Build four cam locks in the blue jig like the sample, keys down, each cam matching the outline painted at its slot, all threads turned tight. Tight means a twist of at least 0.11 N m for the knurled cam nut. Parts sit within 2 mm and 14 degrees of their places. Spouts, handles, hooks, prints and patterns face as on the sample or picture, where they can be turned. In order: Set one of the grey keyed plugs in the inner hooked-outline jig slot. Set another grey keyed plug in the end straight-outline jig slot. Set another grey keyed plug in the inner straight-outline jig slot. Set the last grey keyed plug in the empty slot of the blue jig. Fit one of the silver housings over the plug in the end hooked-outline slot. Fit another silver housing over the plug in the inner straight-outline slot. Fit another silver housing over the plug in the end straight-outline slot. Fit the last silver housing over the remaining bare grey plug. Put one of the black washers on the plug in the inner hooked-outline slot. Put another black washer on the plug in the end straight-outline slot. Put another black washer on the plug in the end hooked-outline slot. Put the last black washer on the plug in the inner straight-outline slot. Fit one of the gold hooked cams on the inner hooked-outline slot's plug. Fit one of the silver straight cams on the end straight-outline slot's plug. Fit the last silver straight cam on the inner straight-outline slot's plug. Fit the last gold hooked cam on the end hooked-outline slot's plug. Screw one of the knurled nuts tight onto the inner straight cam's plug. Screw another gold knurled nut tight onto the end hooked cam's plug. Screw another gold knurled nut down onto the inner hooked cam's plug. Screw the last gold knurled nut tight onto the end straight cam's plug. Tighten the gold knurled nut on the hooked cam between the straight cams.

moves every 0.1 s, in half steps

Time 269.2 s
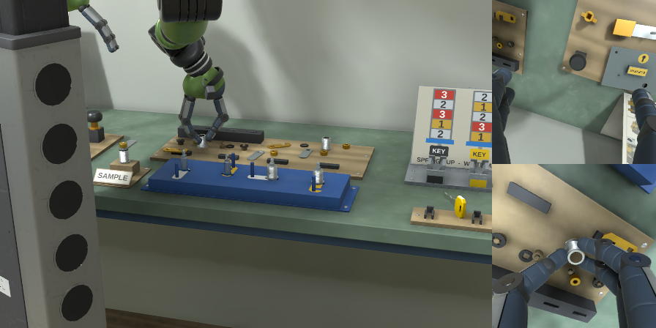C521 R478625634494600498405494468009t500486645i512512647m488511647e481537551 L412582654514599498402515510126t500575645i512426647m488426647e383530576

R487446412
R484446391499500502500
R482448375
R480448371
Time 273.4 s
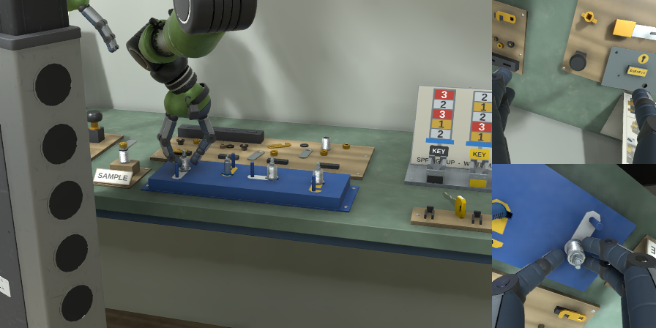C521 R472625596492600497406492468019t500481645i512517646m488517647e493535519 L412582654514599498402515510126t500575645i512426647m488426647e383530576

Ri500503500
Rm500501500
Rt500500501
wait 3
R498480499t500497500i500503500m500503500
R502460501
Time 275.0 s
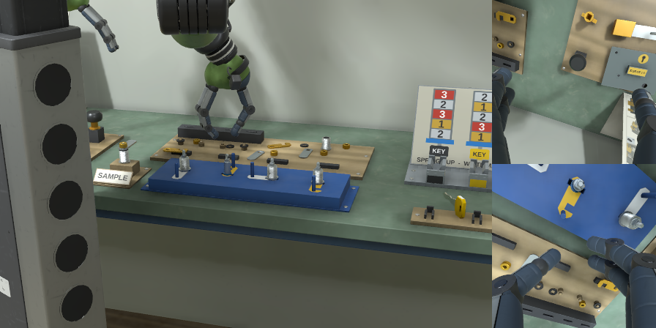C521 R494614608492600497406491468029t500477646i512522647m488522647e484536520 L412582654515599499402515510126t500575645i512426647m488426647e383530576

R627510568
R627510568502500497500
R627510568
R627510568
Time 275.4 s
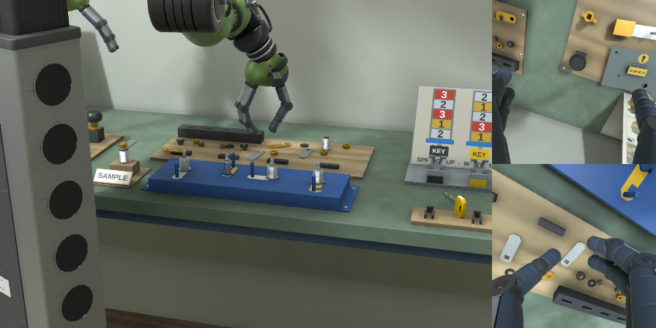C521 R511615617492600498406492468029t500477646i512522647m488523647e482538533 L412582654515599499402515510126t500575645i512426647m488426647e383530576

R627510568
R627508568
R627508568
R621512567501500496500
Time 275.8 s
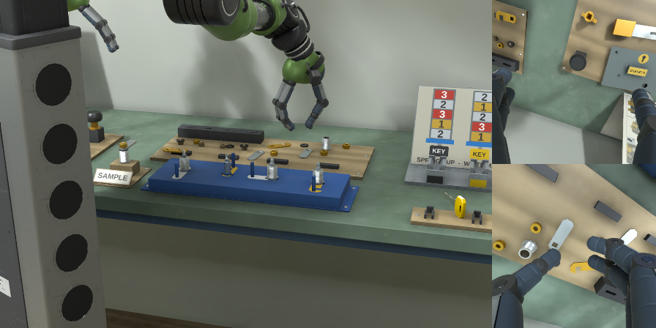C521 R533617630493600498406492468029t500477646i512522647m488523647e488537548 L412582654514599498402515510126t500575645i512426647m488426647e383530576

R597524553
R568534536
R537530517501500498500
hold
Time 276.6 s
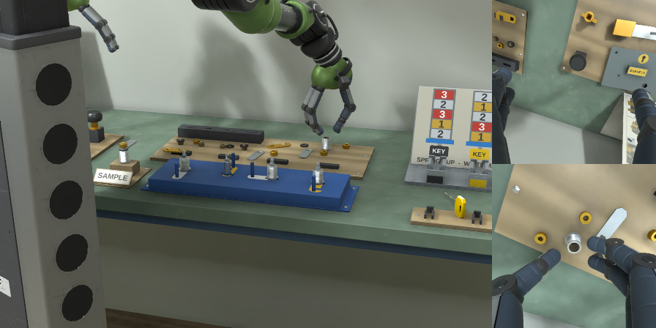C521 R547622637494600498406494468029t500477646i512522647m488523647e496535561 L412582654514599498402515510126t500575645i512426647m488426647e382530576

R500504500
R500512500
R500522500
R500528500
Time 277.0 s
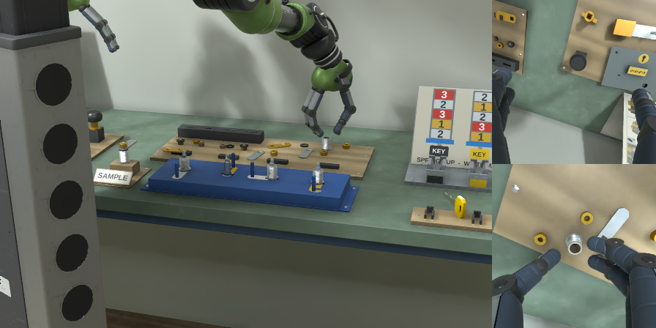C521 R547623637494600498406494468029t500477646i512522647m488523647e496534562 L412582654514599498402515510126t500575645i512426647m488426647e383530576

R498530499
R498526499
R498518499
hold
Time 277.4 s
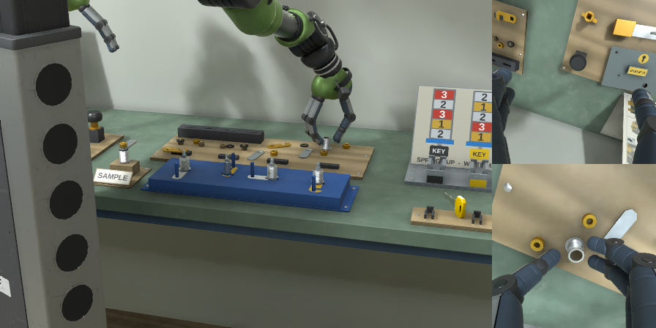C521 R547628637494600498405494468029t500477646i512522647m488523647e497534564 L412582654514599498402515510126t500575645i512426647m488426647e382530576

hold
Rt500505500i500496500m500496500
Rt500506500i500495500m500495500
Ri500495500m500495500
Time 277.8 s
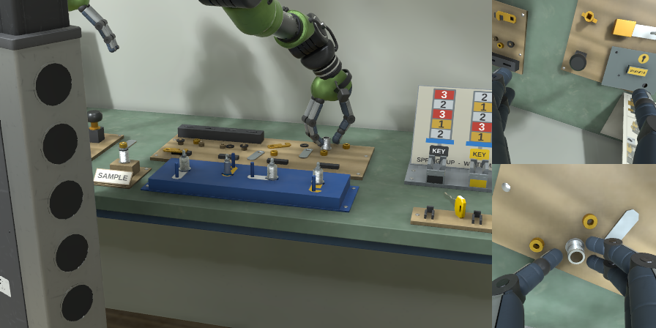C521 R547629637494600498406494468023t500480646i512520647m488520647e497533564 L412582654514599498402515510126t500575645i512426647m488426647e382530576

Rt500506500i500495500m500495500
Rt500506500i500495500m500495500
Rt500506500i500495500m500495500
Rt500506500i500495500m500495500
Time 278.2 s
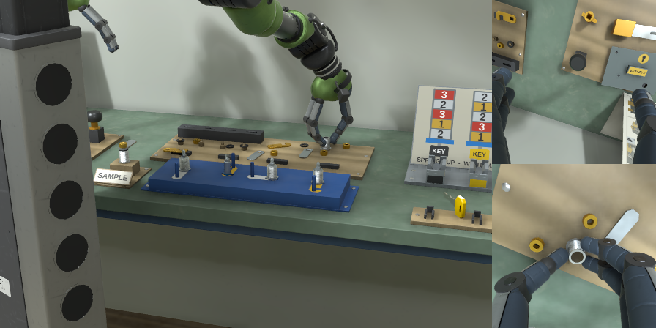C521 R547629637494600498406494468012t500486646i512515647m488515647e497533564 L412582654514599498402515510126t500575645i512426647m488426647e382530576

Rt500500499i500500499m500498500
Rt500504498i500497499m500498499
Rt500508497i500494498m500495498
Rt500510496i500492497m500494497
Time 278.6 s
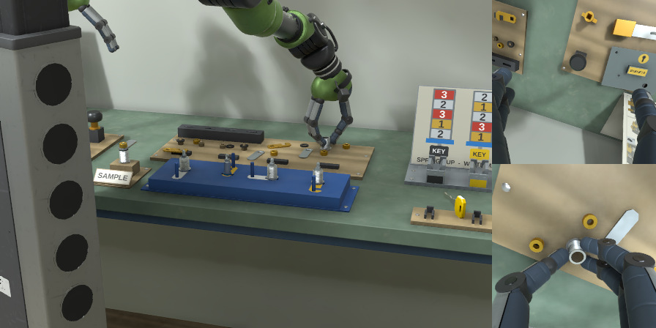C521 R547629637494600498406494468011t500486646i512515647m488514647e497534564 L412582654514599498402515510126t500575645i512426647m488426647e382530576

Rt500508497i500493498m500495498
hold
hold
R494480494
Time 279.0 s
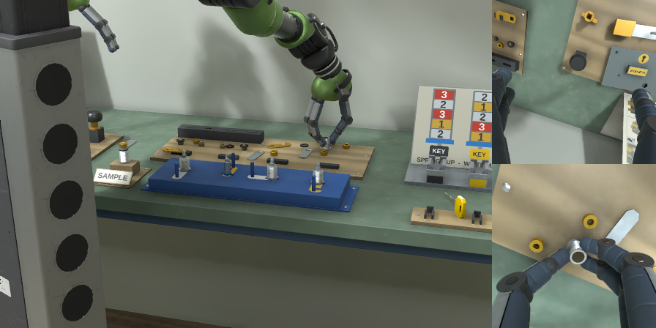C521 R547629637494600498406494468009t500488645i512515647m488514646e497534564 L412582654514599498402515510126t500575645i512426647m488426647e382530576

R489464488
R468452469
R445450449
R421454428
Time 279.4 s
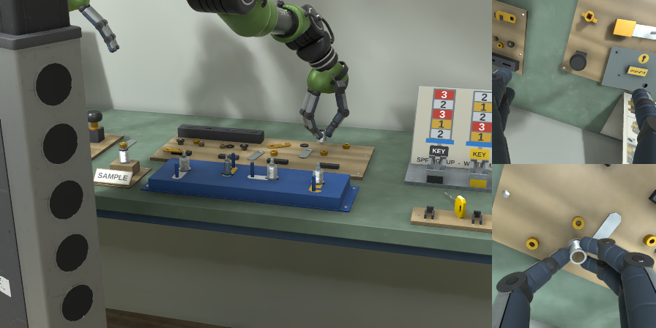C521 R543623634494600498406494468009t500488645i512515647m488514646e493536557 L412582654514599498402515510126t500575645i512426647m488426647e382530576

R405458412i500492497m500494498
R394462403499500502500t500508497
R390466398
R390466398
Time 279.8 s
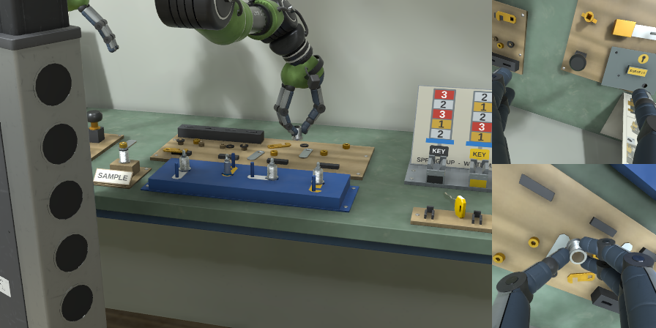C521 R530618622494600498405494468009t500488645i512514647m488514646e483538538 L412582654514599498402515510126t500575645i512426647m488426647e383530576

R390466398
R390466398
R390468398
R390468398
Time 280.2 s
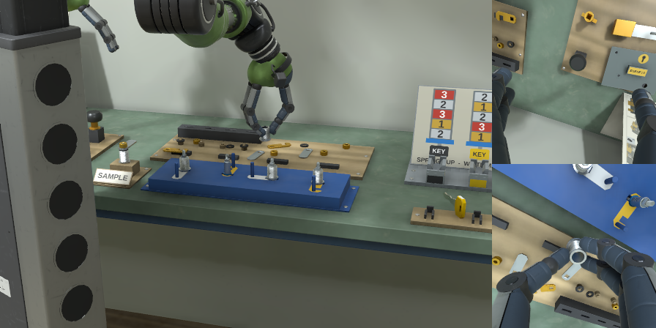C521 R511612605494600498405494468009t500488645i512514647m488514646e479536518 L412582654514599498402515510126t500575645i512426647m488426647e383530576

R395472401
R415492419499500504500
R439512440
R463520466
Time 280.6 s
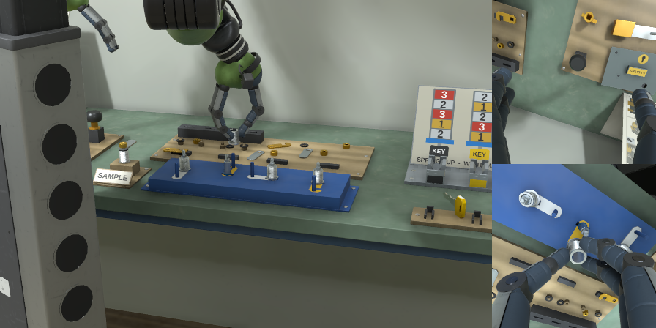C521 R497610591493600498406493468009t500488645i512514647m488514646e484531503 L412582654515599499402515510126t500575645i512426647m488426647e383530576

R482516483499500502500
R492508494
hold
hold
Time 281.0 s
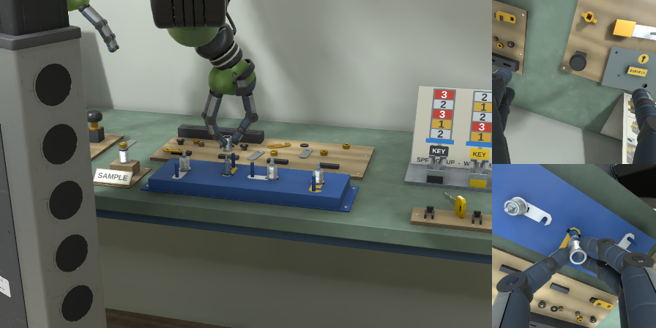C521 R495612589493600498406492468009t500488645i512514647m488514646e485531502 L412582654514599498402515510126t500575645i512426647m488426647e383530576

hold
R499504502
R499510502
R499520502
R499528502
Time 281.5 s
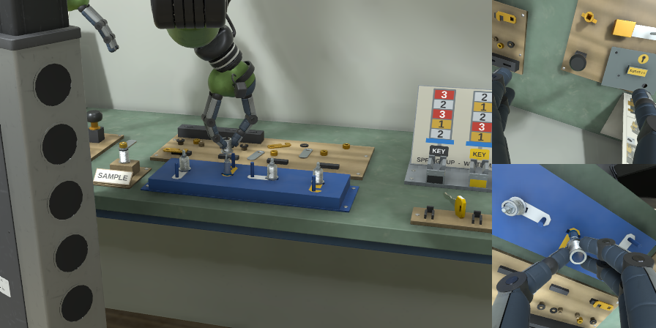C521 R494613589493600498406492468009t500488645i512514647m488514646e485531503 L412582654514599499402515510126t500575645i512426647m488426647e383530576

R499528502
R500524500
R500518500
R500518500
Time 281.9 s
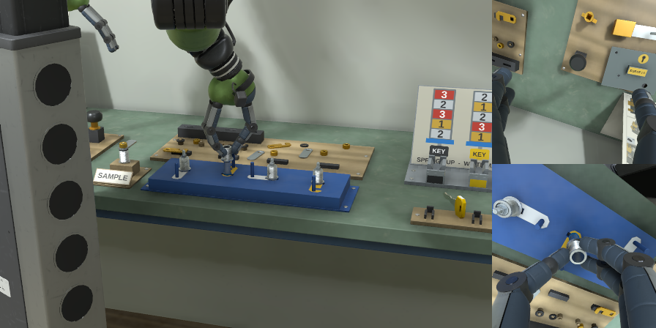C521 R494617590493600498406492468009t500488645i512514647m488514646e485531504 L412582654514599499402515510126t500575645i512426647m488426647e383530576

R498520499
R498526499
R498526499
R500526500
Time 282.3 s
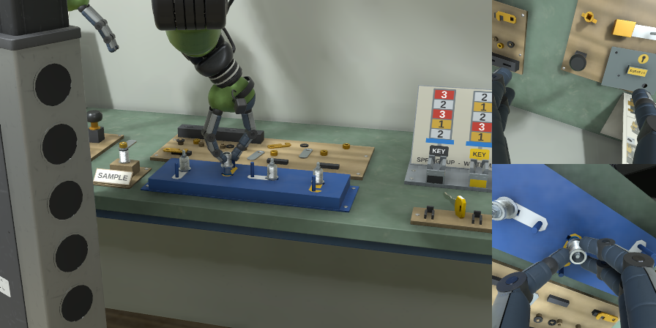C521 R494621590493600498406492468009t500488645i512514647m488514646e485532505 L412582654514599499402515510126t500575645i512426647m488426647e383530576

R500524500
R500520500
R500514500
hold
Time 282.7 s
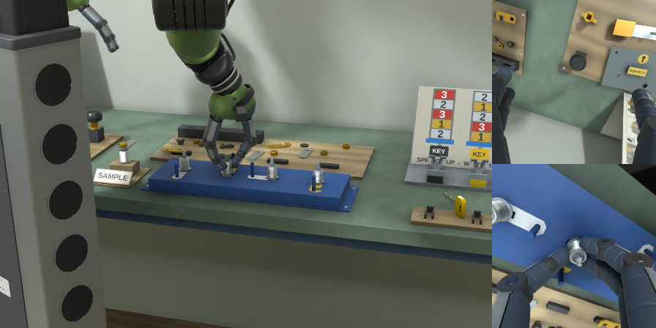C521 R494624590493600498406492468009t500488645i512514647m488514646e485532506 L412582654514599499402515510126t500575645i512426647m488426647e383530576

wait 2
Rt500505498i500494498m500495498
Rt500502499i500498499m500498499
Rt500499500i500501500m500501500
Rt500498500i500502500m500502500
Rt500497500i500503500m500504500
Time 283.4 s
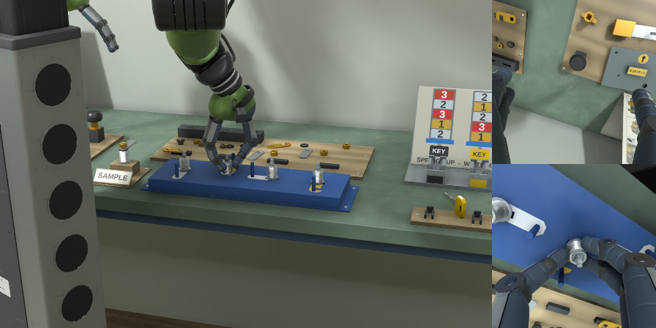C521 R494624590493600498406492468013t500486646i512516647m488515647e485532507 L412582654514599499402515510126t500575645i512426647m488426647e383530576

Rt500496500i500504500m500505500
Rt500494500i500505500m500506500
Ri500502500m500502500
hold
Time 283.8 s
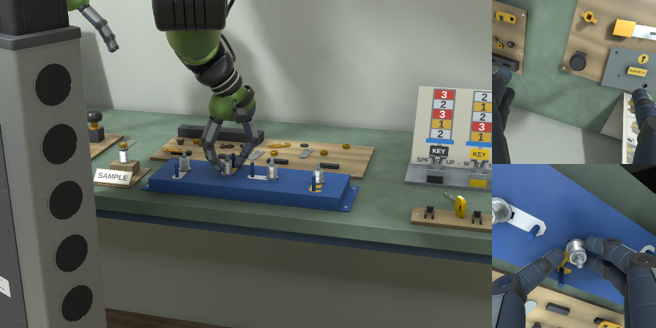C521 R494624590493600498406492468022t500481646i512520647m488520647e485532507 L412582654514599499402515510126t500575645i512426647m488426647e383530576

hold
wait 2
R500478500
R501456503
R503438524
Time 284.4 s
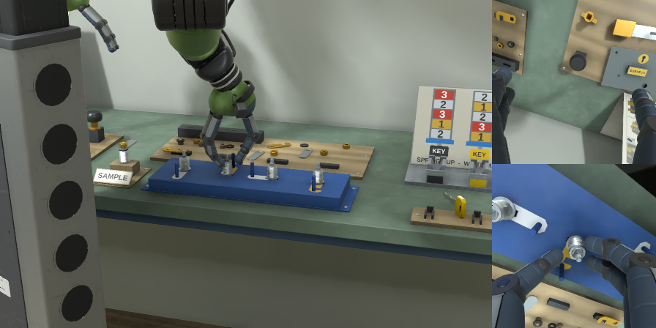C521 R494621590493600498406492468023t500479646i512520647m488519646e485532506 L412582654514599498402515510126t500575645i512426647m488426647e383530576

R506438545
R509468562
R508500563
R508516546
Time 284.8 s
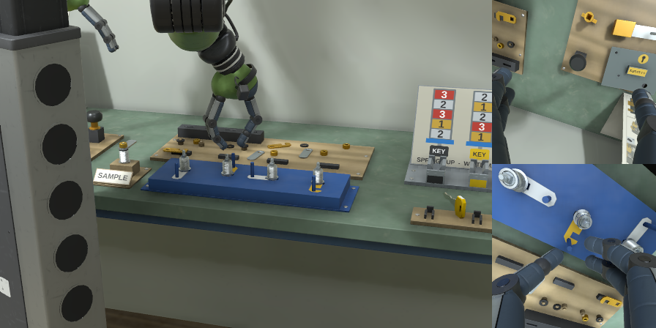C521 R496616598493600498406492468023t500479646i512520647m488519646e484534510 L412582654514599499402515510126t500575645i512426647m488426647e383530576

R504514527
hold
hold
hold
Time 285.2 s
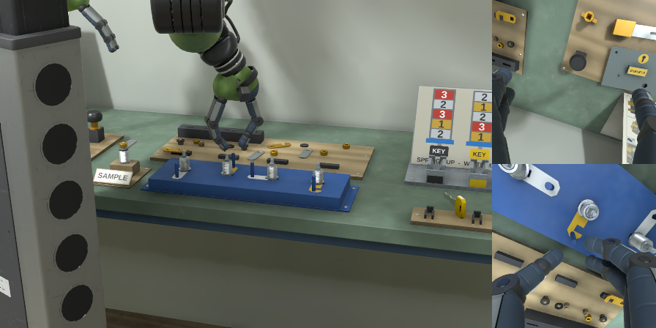C521 R496618601493600498406492468023t500479646i512520647m488519646e484535514 L412582654514599498402515510126t500575645i512426647m488426647e383530576

hold
Rm500501500
Rt500492502i500507502m500508502
Rt500475505i500525505m500525505
Rt500461503i500541503m500543503
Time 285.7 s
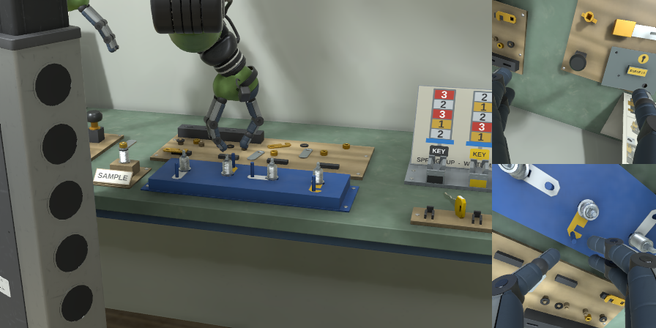C521 R496618601493600498406492468038t500471648i512527649m488527649e484535514 L412582654514599498402515510126t500575645i512426647m488426647e383530576

Rt500455498i500542498m500545498
Ri500532495m500533495
Rt500481496i500519496
hold
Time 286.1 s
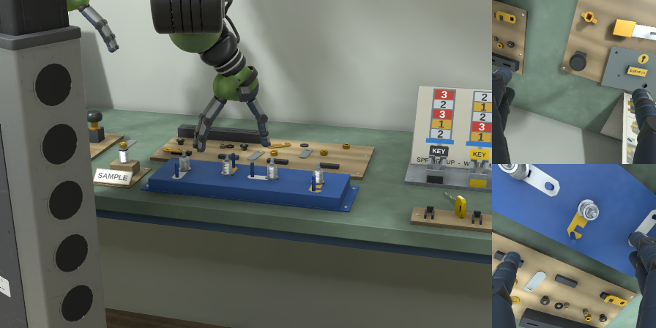C521 R496618601493600498406492468126t500428647i512570648m488572647e484535514 L412582654514599499402515510126t500575645i512426647m488426647e383530576

Rt500497499i500504499
R501498503t500503500i500496500m500496500
R502496518501500498500t500512500i500488500m500488500
R504492537
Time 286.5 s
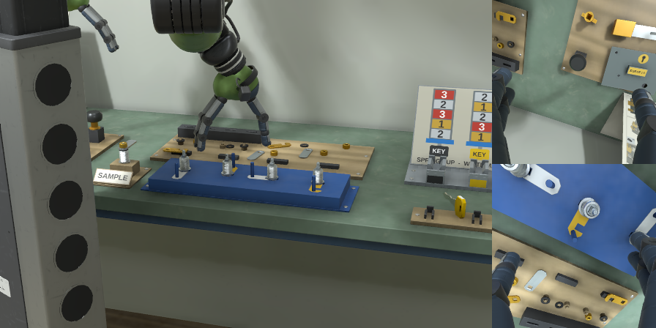C521 R496617602493600498406493468116t500432646i512566648m488565647e484535514 L412582654514599499402515510126t500575645i512426647m488426647e383530576

R509498566502500497500t500510499i500490499m500490499
R512506590502500494500t500510499i500491499m500490499
R516514612502500494500t500510500i500490500m500489500
R518520625502500494500t500511500i500489500m500488500
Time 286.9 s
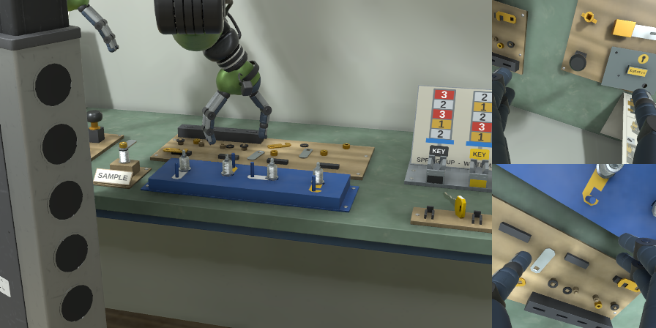C521 R498618615496600499405495468092t500445646i512554647m488553646e484537525 L412582654514599499402515510126t500575645i512426647m488426647e382530576

R518522632502500494500t500511500i500488500m500487498
R518526628503500492500t500511497i500489497m500488494
R514534601t500511492i500489491m500487488
R511540570503500495500t500512486i500487485m500488486
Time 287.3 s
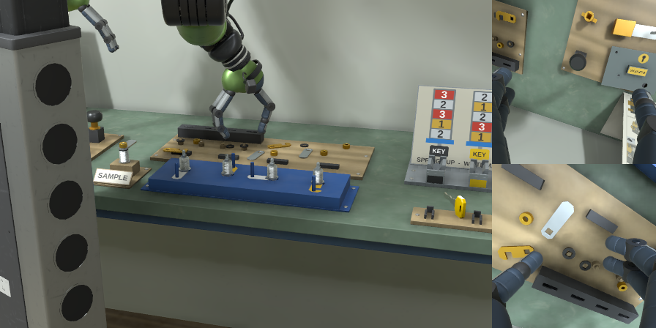C521 R501623634499600499405499468062t500459641i512539642m488536638e484538546 L412582654514599498402515510126t500575645i512426647m488426647e382530576

R504534537t500512487i500489487m500489490
Rt500511491i500489492m500490495
R499508504t500511496i500490497m500490499
Rt500510498i500490499m500489499
